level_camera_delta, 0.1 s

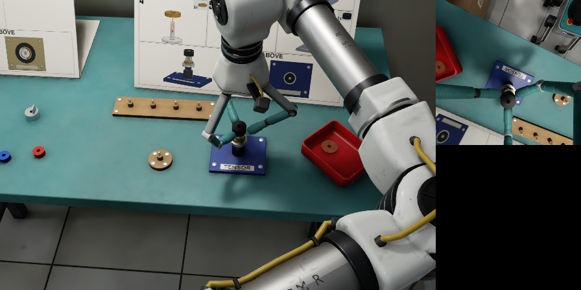R 28 695 563, 0 100 0, -98 0 18, 27, tips 0 -20 166, 17 9 167, -17 9 167. Base. Camera 1622, -1 78 62, 100 1 0

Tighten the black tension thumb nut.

R500499501500427500502t500500500i502501500m499501500 B500500500
